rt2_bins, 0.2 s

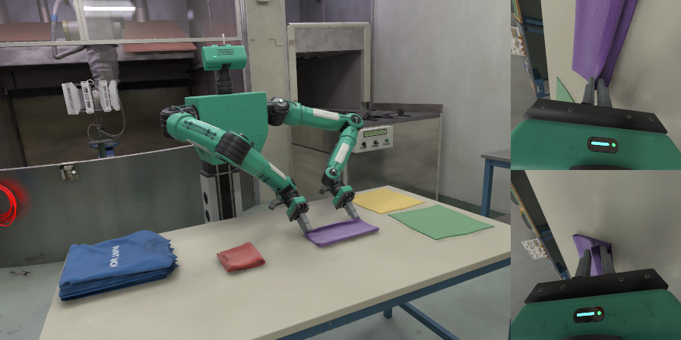R 491 113 830, 76 -3 -65, -65 3 -76, 19. L 502 345 831, 76 -4 -65, -65 3 -76, 6. Base. Camera 1513 -605 1383, -87 43 -23, 46 88 -7

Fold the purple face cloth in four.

0 128 128 128 128 128 128 198 128 128 128 128 128 128 199 128 128 128
